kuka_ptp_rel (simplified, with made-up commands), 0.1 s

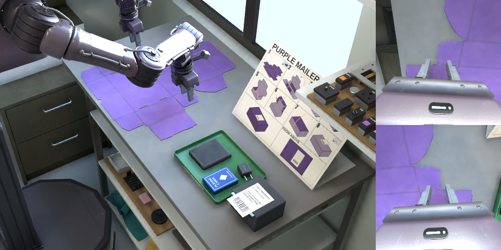R joints 58 25 -75 61 -67 -28 115, 574 -150 52, 14 2 -99, 1 -100 -2, 36. L joints 58 34 -75 64 -66 -23 110, 571 229 52, 13 -2 -99, -1 -100 2, 40. Torso joints 805. Base. Camera -205 -1352 1282, 39 60 -69, 84 -54 1

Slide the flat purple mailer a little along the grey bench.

R: PTP_REL {A1 -0.12, A2 -1.28, A3 -0.27, A4 -3.07, A5 1.46, A6 0.82, A7 -1.77}
R: GRIP(0.0)
L: PTP_REL {A1 -0.21, A2 -1.50, A3 -0.21, A4 -2.92, A5 1.15, A6 0.51, A7 -1.10}
L: GRIP(0.0)
